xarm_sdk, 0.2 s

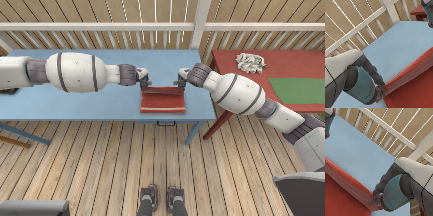R 661 -119 926, 10 2 -100, 99 12 10, 0, tips 22 46 154, 30 64 155, 5 59 154. L 665 112 923, 10 -2 -99, -98 16 -10, 0, tips 22 -45 153, 30 -64 155, 3 -60 154. Base. Head 0 58. Camera 133 0 1505, 53 0 -85, 0 -100 0
right.set_servo_cartesian([660.8, -118.9, 925.9, 174.4, -0.2, 96.7])
right.set_gripper_position(0)
right.move_thumb(21.9, 46.3, 153.7)
right.move_index(29.7, 64.0, 155.3)
right.move_middle(5.0, 58.6, 153.7)
left.set_servo_cartesian([665.3, 112.1, 922.6, -174.2, 0.0, -99.4])
left.set_gripper_position(0)
left.move_thumb(21.9, -45.0, 153.4)
left.move_index(30.3, -64.3, 155.1)
left.move_middle(3.5, -59.6, 154.3)
base.move(0.0, 0.0, 0.0)
head.move(0.1, 58.0)

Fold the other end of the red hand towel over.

right.set_servo_cartesian([658.2, -119.2, 924.5, 174.4, -0.2, 96.7])
right.move_thumb(26.1, 84.0, 136.8)
right.move_index(28.0, 37.2, 142.3)
right.move_middle(6.9, 49.2, 148.5)
left.set_servo_cartesian([663.3, 112.1, 921.5, -174.3, 0.0, -99.3])
left.move_thumb(25.7, -82.3, 136.6)
left.move_index(28.2, -39.3, 143.0)
left.move_middle(6.7, -48.2, 147.9)
